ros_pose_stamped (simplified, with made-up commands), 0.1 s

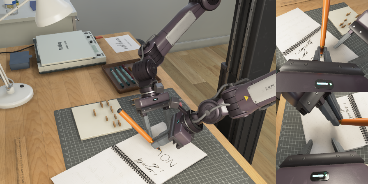R 232 45 774, -7 53 -84, 99 14 0, 66. L 273 117 793, 63 -37 -68, -50 -86 0, 10. Base. Camera 562 778 1432, -28 -80 -53, -95 33 0
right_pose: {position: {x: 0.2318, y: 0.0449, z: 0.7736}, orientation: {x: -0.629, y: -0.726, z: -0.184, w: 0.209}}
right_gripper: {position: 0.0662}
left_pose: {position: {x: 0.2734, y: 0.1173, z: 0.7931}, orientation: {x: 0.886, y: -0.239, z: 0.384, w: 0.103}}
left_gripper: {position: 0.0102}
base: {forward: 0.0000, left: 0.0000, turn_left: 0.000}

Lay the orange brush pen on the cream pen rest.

right_pose: {position: {x: 0.2291, y: 0.0429, z: 0.7683}, orientation: {x: -0.630, y: -0.727, z: -0.181, w: 0.206}}
left_pose: {position: {x: 0.2803, y: 0.1141, z: 0.7927}, orientation: {x: 0.886, y: -0.239, z: 0.384, w: 0.104}}
left_gripper: {position: 0.0004}
base: {forward: -0.0001, left: 0.0000, turn_left: 0.000}
